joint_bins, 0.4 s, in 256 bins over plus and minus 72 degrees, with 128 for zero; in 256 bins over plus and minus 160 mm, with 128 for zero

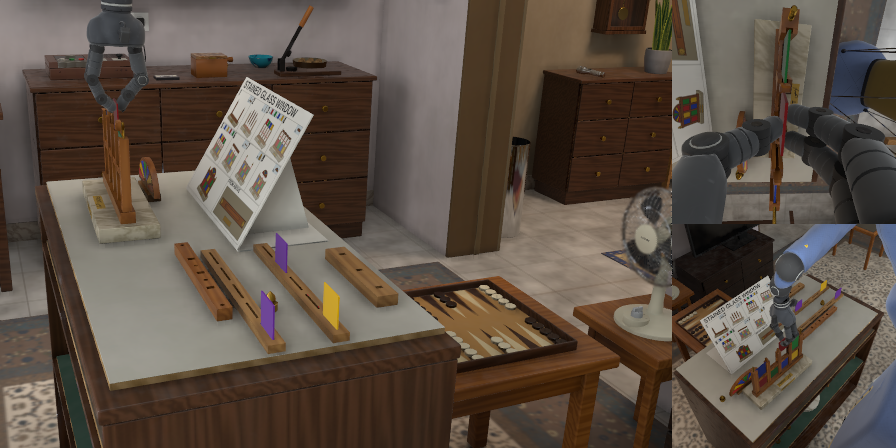R joints 125 27 -113 128 -66 25 8, 559 -57 267, -6 1 -100, -100 -1 6, 0, tips 0 -11 176, 15 10 178, -15 9 178. Torso joints 686. Base. Camera 349 -1748 610, 36 87 -34, 93 -37 4

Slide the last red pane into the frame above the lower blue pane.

123 127 126 129 129 121 128 0 128 128 128 128 128 128 128 128 128 128 128 128 128
